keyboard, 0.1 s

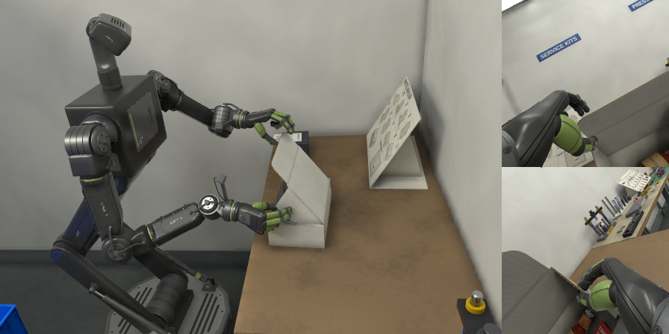R 20 755 1097, 94 14 32, 32 -1 -95, 5, tips 17 37 125, 23 55 125, 10 58 127, -10 43 56, -22 42 51. L 37 626 1318, 67 66 -35, -65 74 16, 48, tips 15 -15 124, 23 -78 125, 6 -79 125, -10 -41 66, -22 -39 60. Base. Camera 884, -5 48 88, 99 11 0

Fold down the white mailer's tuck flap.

R> x5 L> x1
